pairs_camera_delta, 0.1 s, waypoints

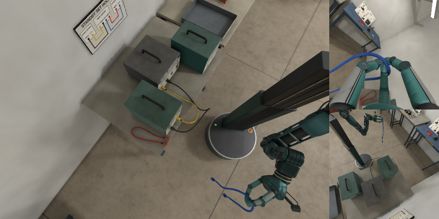R 338 370 655, -84 54 -3, -52 -82 -26, 0, tips 0 -6 153, 6 3 152, -5 3 151. Base. Camera 2102, -3 -29 -96

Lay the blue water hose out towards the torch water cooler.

position x=+0 y=+0 z=+0 rotation rx=+0.2 ry=+0.1 rz=+0.1 grip=+42 thumb thumb_x=+0 thumb_y=+30 thumb_z=-22 index index_x=-35 index_y=-20 index_z=-33 middle middle_x=+31 middle_y=-18 middle_z=-30 | base forward=-40 left=-1 turn_left=+3.1
